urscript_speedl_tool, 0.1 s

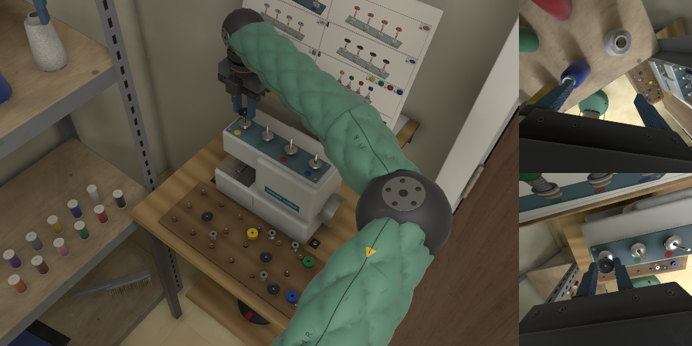R -19 745 784, 0 100 0, 79 1 -61, 29. L -413 455 696, 0 100 0, 100 0 7, 110. Camera 1715, 2 78 63, 100 -2 0

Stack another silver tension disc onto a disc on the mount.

speedl(in_tool([0.003, -0.001, 0.068, 0.00, 0.00, 0.00]), a=5) # right
rq_move(203) # right
speedl(in_tool([0.003, 0.002, 0.002, 0.00, 0.00, 0.00]), a=5) # left
rq_move(0) # left
